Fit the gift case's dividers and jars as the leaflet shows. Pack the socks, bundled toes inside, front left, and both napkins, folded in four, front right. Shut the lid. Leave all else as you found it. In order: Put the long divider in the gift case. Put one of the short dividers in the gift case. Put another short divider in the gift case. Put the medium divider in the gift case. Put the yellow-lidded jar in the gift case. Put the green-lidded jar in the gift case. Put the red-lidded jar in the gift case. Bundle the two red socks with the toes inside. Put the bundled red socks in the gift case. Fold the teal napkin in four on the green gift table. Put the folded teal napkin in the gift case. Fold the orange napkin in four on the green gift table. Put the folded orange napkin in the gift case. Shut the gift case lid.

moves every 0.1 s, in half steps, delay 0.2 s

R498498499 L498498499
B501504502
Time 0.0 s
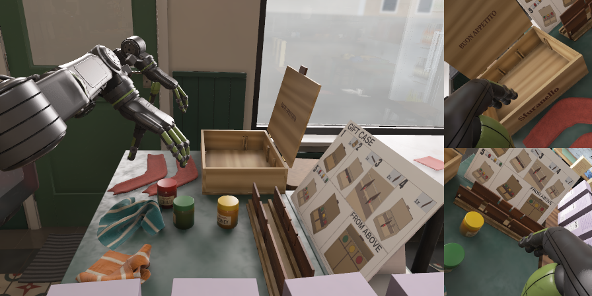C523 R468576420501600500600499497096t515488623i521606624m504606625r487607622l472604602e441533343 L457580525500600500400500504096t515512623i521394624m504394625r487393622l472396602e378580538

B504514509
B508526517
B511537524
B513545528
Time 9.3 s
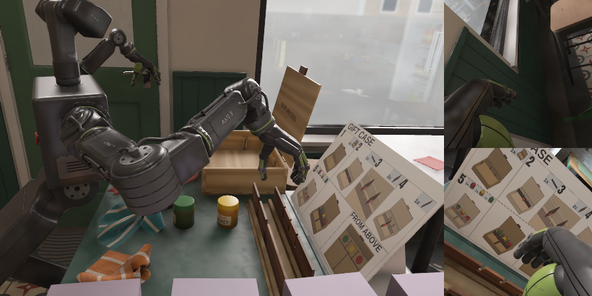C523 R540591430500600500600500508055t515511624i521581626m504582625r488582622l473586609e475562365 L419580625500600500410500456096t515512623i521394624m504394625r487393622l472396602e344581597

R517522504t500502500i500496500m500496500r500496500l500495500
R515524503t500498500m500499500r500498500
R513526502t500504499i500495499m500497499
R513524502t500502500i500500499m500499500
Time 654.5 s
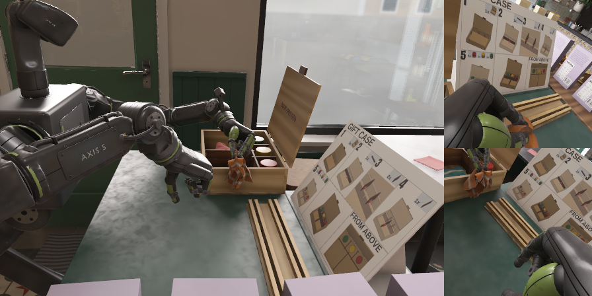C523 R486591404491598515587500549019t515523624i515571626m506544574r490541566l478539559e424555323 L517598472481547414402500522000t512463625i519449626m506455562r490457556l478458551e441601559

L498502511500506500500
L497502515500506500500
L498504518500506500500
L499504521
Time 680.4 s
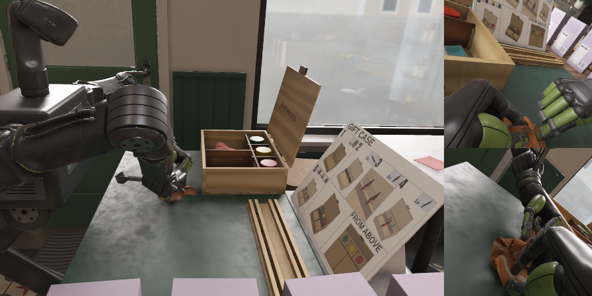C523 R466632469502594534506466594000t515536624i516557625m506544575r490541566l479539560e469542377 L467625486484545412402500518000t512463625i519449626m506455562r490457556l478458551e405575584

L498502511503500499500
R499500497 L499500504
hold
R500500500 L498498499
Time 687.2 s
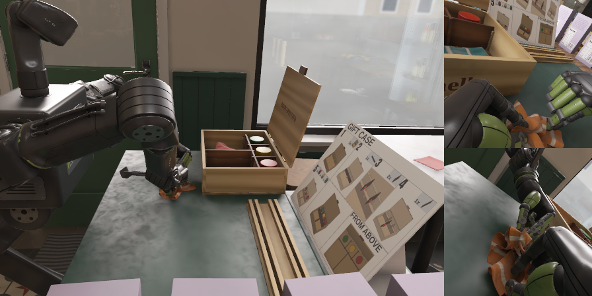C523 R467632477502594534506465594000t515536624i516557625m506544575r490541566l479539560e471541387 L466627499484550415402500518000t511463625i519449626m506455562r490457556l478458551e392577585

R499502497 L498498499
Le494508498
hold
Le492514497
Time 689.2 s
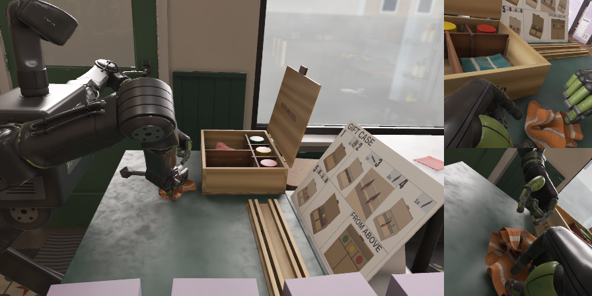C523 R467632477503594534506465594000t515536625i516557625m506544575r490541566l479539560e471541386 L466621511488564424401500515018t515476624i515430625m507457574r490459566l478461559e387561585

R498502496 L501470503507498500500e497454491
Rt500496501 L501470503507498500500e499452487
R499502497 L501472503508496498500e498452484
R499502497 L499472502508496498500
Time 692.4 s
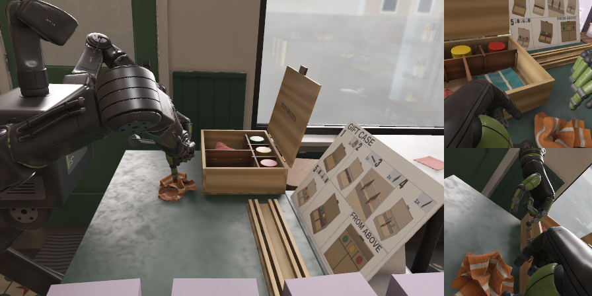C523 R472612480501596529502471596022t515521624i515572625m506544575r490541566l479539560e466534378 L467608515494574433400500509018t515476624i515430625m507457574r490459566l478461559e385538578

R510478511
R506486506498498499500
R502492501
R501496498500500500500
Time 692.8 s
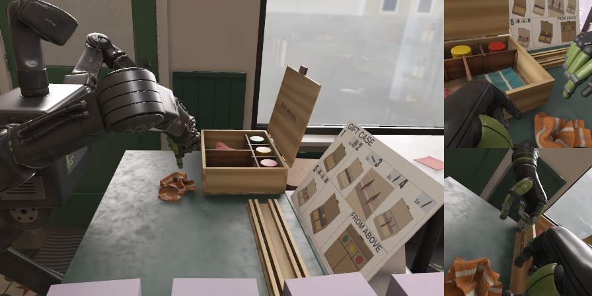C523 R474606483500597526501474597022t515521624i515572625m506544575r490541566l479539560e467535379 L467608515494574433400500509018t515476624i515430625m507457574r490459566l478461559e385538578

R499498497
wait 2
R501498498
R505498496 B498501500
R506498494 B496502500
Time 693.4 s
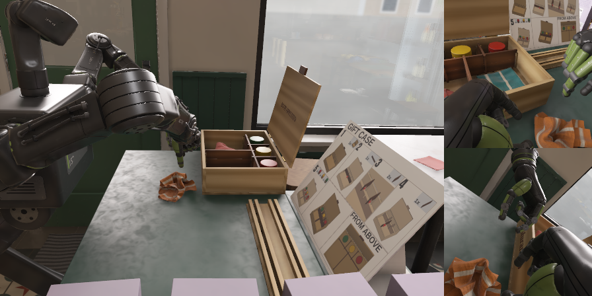C523 R475606483500597526501474597022t515521624i515572625m506544575r490541566l479539560e467535379 L467608515494574433400500509018t515476624i515430625m507457574r490459566l478461559e385538578

R507498493 B495503500
R510498492 B494504500
R514500490 B492505500
R517498489 B491506500
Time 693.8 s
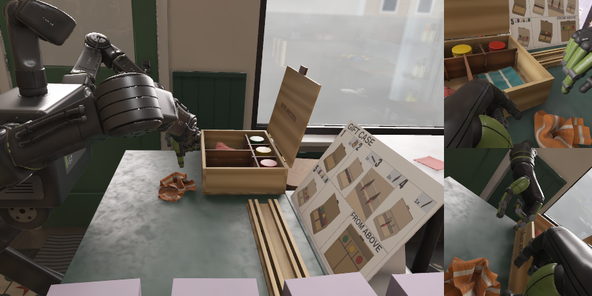C523 R475606483500597526501474597022t515521624i515572625m506544575r490541566l479539560e466537378 L465608516494574433400500509018t515476624i515430625m507457574r490459566l478461559e384538578

R519498486 B490506500
R521498485 B489506500
R523498486 L499496497 B488507499
R524498485 B488507499
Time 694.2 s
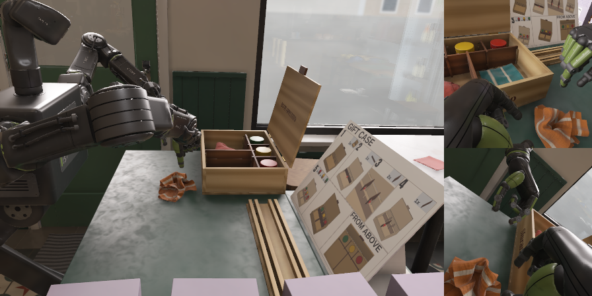C523 R475606483500597526501474597022t515521624i515572625m506544575r490541566l479539560e463541377 L461608518494574433400500509018t515476624i515430625m507457574r490459566l478461559e380538581

R524498485e502514489 L498498499 B487508500
R525500483 B487508500
R527498484 B486508500
R527498484 B486508500
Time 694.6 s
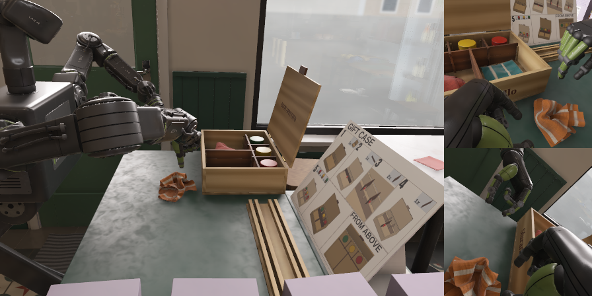C523 R475606483500597526501474597022t515521624i515572625m506544575r490541566l479539560e458545377 L455608521494574433400500509018t515476624i515430625m507457574r490459566l478461559e375538583

R525498483 B486508500
R525498483 B487508499
R527498484 B487508500
R526498486 B487508500
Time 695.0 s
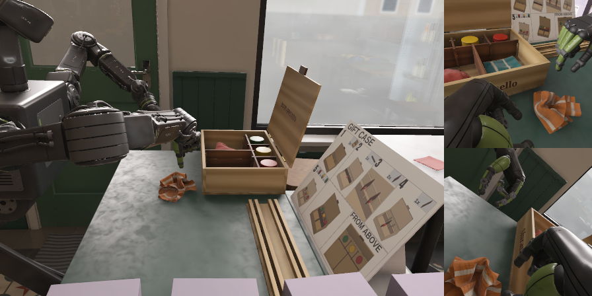C523 R475606483500597526501474597022t515521624i515572625m506544575r490541566l479539560e452550378 L449608524494574433400500509018t515476624i515430625m507457574r490459566l478461559e368538586

R523498486 B488507500
R521498485 B489507499
R521498485 B489507500
R518500488 B490506500
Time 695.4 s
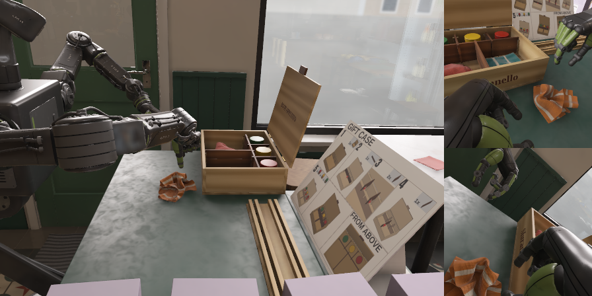C523 R475606483500597526501474597022t515521624i515572625m506544575r490541566l479539560e447553379 L443608527494574433400500510018t515476624i515430625m507457574r490459566l478461559e363538589

R515498491e501500503 B492505500
R514498490 B493504500
R510498492 B494503500
R507498493 B495502500
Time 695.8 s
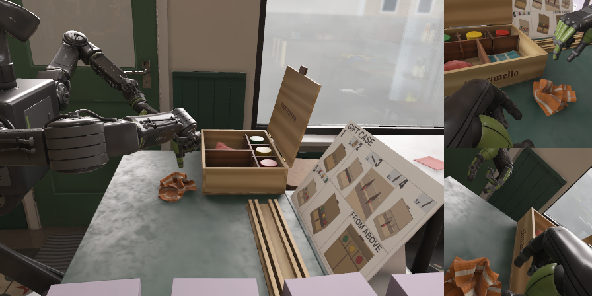C523 R475605483500597526501474597022t515521624i515572625m506544575r490541566l479539560e442555381 L439608529494574433400500510018t515476624i515430625m507457574r490459566l478461559e358538592

R506498494 B497502500
hold
hold
hold
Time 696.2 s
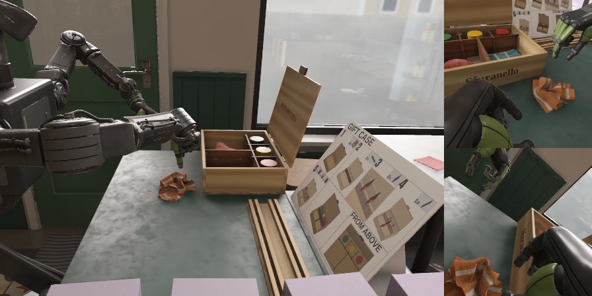C523 R474606483500597526501474597022t515521624i515572625m506544575r490541566l479539560e440556382 L437608529494574433400500510018t515476624i515430625m507457574r490459566l478461559e356538593

hold
hold
hold
hold
L501496498499500497500
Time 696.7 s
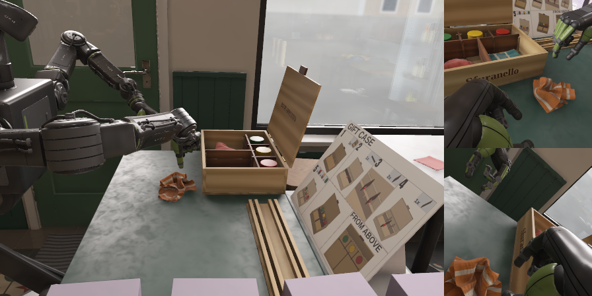C523 R475606483500597526501474597022t515521624i515572625m506544575r490541566l479539560e440556382 L437608529494574433400500510018t515476624i515430625m507457574r490459566l478461559e356538593

L504492501499500494500
L508488503499498490500
L512484503500496486500e492506502
L515480503499496483500e491508503
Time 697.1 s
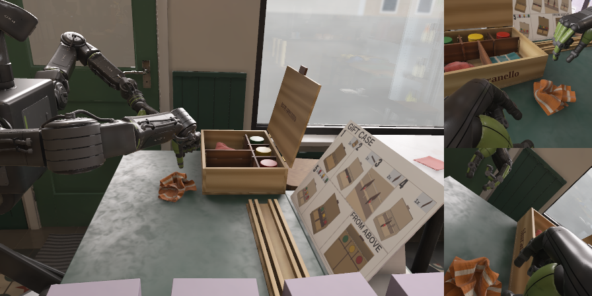C523 R475606483500597526501474597022t515521624i515572625m506544575r490541566l479539560e440556382 L438607530496574433400503509018t515476624i515430625m507457574r490459566l478461559e355539593

L519478508501496479500e487518506
L522476510501494477500e486524507
L525476514502492475500e485526509
L526474515503492473500e486530510
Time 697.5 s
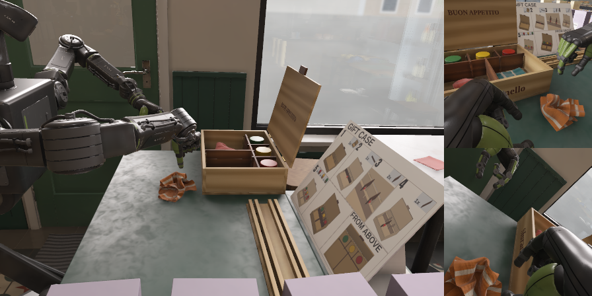C523 R475606483500597526501474597022t515521624i515572625m506544575r490541566l479539560e440556382 L443603532509574433402517506018t515476624i515430625m507457574r490459566l478461559e353541594

L528474516506490473500e486534510
L528478519507488474500e489538510
L527480517509488475500e492540509
L527482517513488477500e493540510
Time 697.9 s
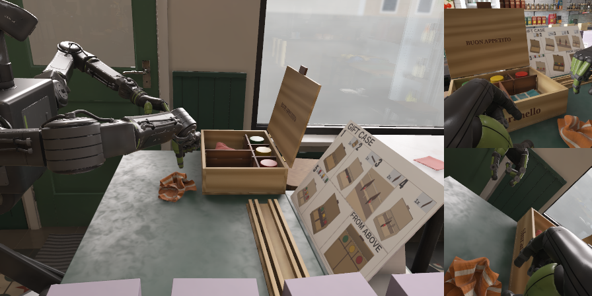C523 R475606483500597526501474597022t515521624i515572625m506544575r490541566l479539560e440556382 L450598536528572437407537500018t515476624i515430625m507457574r490459566l478461559e350548596

L526486515513490480500e501542510
L525494514515492484500e506544509
L523498508520492487500e509542508
L521502501523496491500e517540506
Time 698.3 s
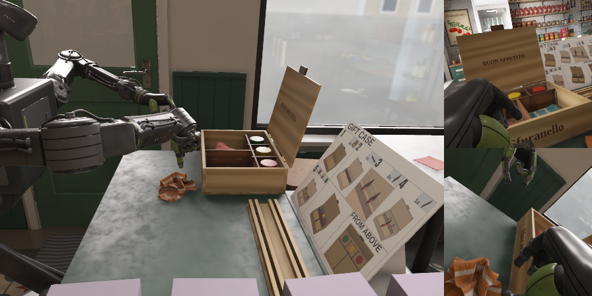C523 R475606483500597526501474597022t515521624i515572625m506544575r490541566l479539560e440556382 L457595540545571446414551497018t515476624i515430625m507457574r490459566l478461559e349556598

L515508495524500496500e520538506
L512510489525504498500e523532505
L509514479526510500500e528528504
L503516473529514502500e533526505
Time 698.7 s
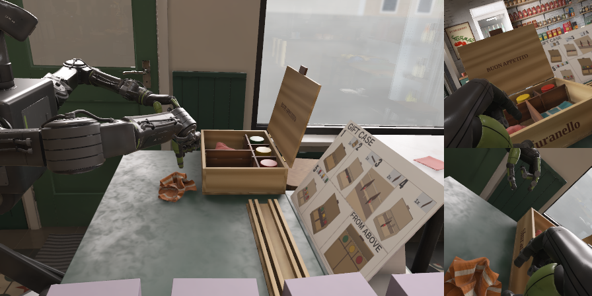C523 R475606483500597526501474597022t515521624i515572625m506544575r490541566l479539560e440556382 L462597541549577459417556504018t515476624i515430625m507457574r490459566l478461559e352565600

L497516467531520504500
L492514461530524505500
Re499500502 L488514459530528505500e536510500
L485510457531532504500e538504501
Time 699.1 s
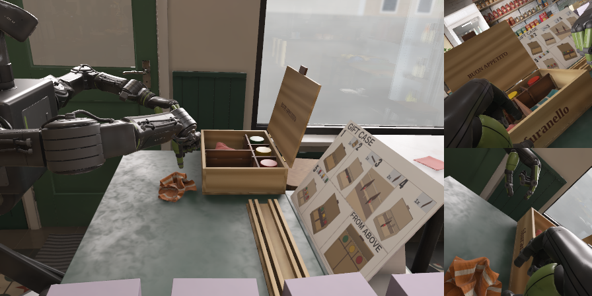C523 R475606483500597526501474597022t515521624i515572625m506544575r490541566l479539560e440556382 L462601535543585471418551527018t515476624i515430625m507457574r490459566l478461559e359571600

L481508456531536501500e537500498
Re499500502 L476508456528538501500e533498497
L476504460526538500500e534494499
L475500465526536500500e533496497
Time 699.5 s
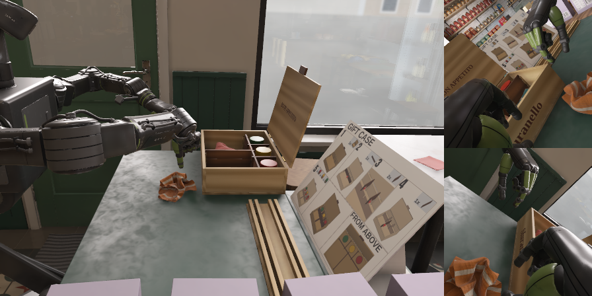C523 R475606483500597526501474597022t515521624i515572625m506544575r490541566l479539560e440556382 L458604527535592481427540556018t515476624i515430625m507457574r490459566l478461559e367573600

L473500468522536500500e530494498
Re500500500 L475500472519534500500e524490496
L478498476517530499500e522490495
L480496480513526499500e518490495
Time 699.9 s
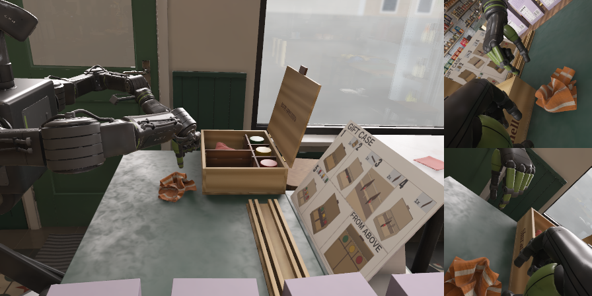C523 R475606483500597526501474597022t515521624i515572625m506544575r490541566l479539560e440555382 L453605520531594489447527580018t515476624i515430625m507457574r490459566l478461559e373572599

L482498484510522499500e512490496
L487498487508518498500e511492498
L489498491506512499500
L494496494503506499500
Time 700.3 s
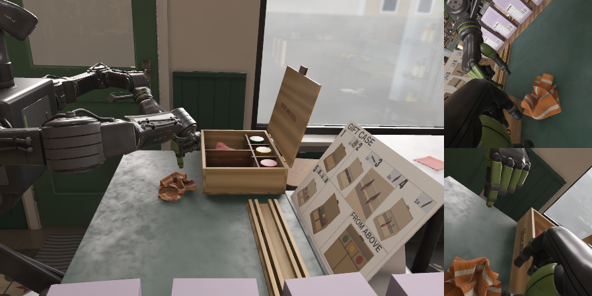C523 R475606483500597526501474597022t515521624i515572625m506544575r490541566l479539560e440555382 L449605516530595492463519591018t515476624i515430625m507457574r490459566l478461559e377569599

hold
L497498498
hold
hold
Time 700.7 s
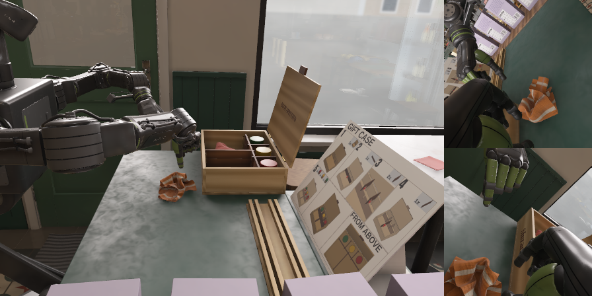C523 R475606483500597526501474597022t515521624i515572625m506544575r490541566l479539560e440555382 L448605515530595493467518593018t515476624i515430625m507457574r490459566l478461559e378569598

hold
hold
hold
L497496498
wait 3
Re501510498
Re505534496
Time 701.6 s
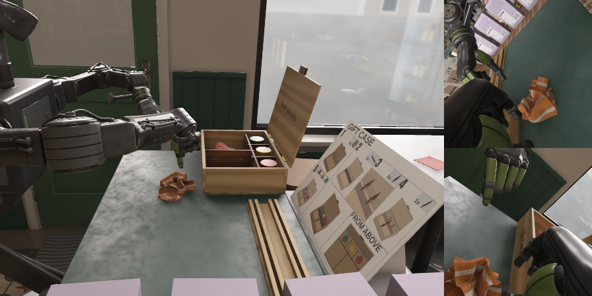C523 R475606483500597526501474597022t515521624i515572625m506544575r490541566l479539560e440555382 L448605515530595492467518593018t515476624i515430625m507457574r490459566l478461559e378569598

Re506548494
Re505546496 L499498497
Re504550498
Re504556501
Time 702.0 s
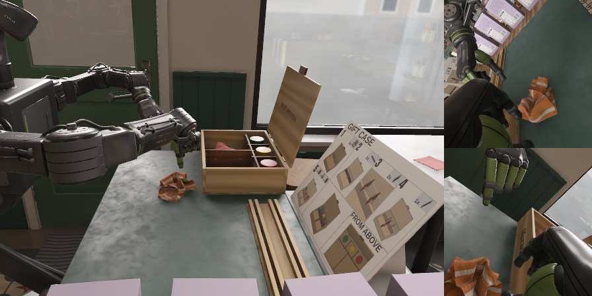C523 R475606483500597526501474597022t515521624i515572625m506544575r490541566l479539560e441561381 L448605515530595492467518593018t515476624i515430625m507457574r490459566l478461559e378569598

Re502556504 Le500498500
Re501552506
Re501556510
Rt500501500i500499500e500556514
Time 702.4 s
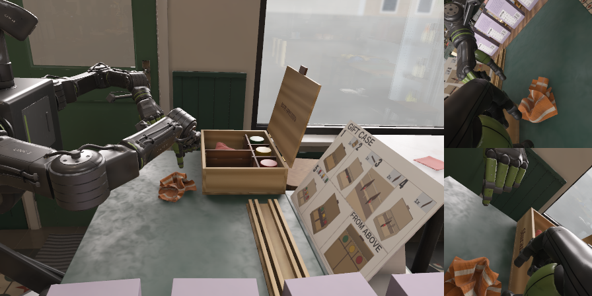C523 R475605483500597526501474597022t515521624i515572625m506544575r490541566l479539560e442573381 L448605515530595492467518593018t515476624i515430625m507457574r490459566l478461559e378569598

R498500499t500503500i500496500m500500499r500500499l500500499e498542511
R498502499498504499500t500500501i500499500l500500499e498524506
R498504503498506499500t500501500l501500500
R496506507499508497500l500500501
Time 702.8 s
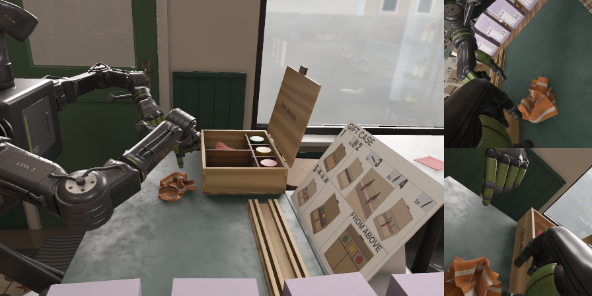C523 R475606483500597526501474597020t515522624i515571625m506544574r490541566l479539560e441584383 L448605515530595492467518593018t515476624i515430625m507457574r490459566l478461559e378569598

R495508508498512496500m500500501r500500501
R497510508496514495500
R497510508496514495500t500499500
R496510509497514498500
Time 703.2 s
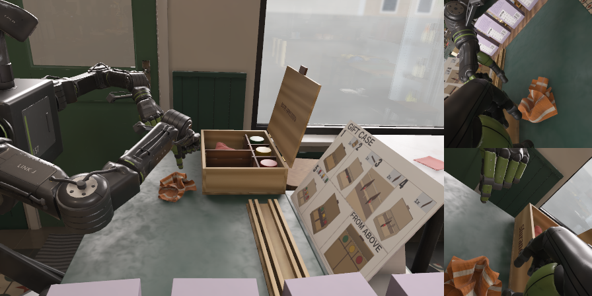C523 R474608485504597524507475597019t515523624i515571625m506544574r490540566l479539560e441585383 L448605515530595492467518593018t515476624i515430625m507457574r490459566l478461559e378569598

R496508509498514496500
R496510509496514495500
R496510509496514495500
R496510509498514496500
